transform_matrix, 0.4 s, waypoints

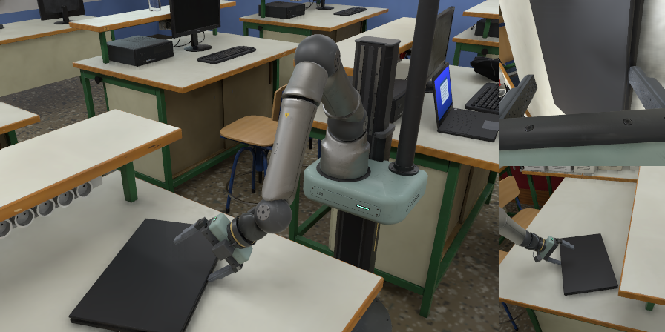R 631 -73 66, 32 -72 -62, -25 57 -78, 110. Camera 1245 539 731, -72 -54 -45, -59 80 -1
matrix: -0.916 -0.247 0.316 0.631 -0.401 0.570 -0.717 -0.073 -0.003 -0.783 -0.622 0.066; gripper: 0.110

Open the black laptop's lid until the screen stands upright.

matrix: -0.916 -0.245 0.318 0.632 -0.402 0.564 -0.722 -0.075 -0.002 -0.789 -0.615 0.073
